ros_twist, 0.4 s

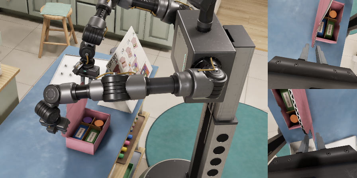R 569 -61 183, 3 7 -100, 92 -40 0, 24. L 683 202 159, -17 -40 -90, -92 40 0, 24. Base. Camera 577 1414 1365, -12 -77 -62, -99 10 7

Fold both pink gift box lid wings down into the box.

right_twist: {linear: {x: 0.001, y: 0.002, z: -0.017}, angular: {x: 0.00, y: 0.00, z: 0.00}}
right_gripper: {position: 0.024}
left_twist: {linear: {x: -0.005, y: -0.011, z: -0.020}, angular: {x: 0.00, y: 0.00, z: 0.00}}
left_gripper: {position: 0.024}
cmd_vel: {linear: {x: 0.000, y: 0.000}, angular: {z: 0.000}}
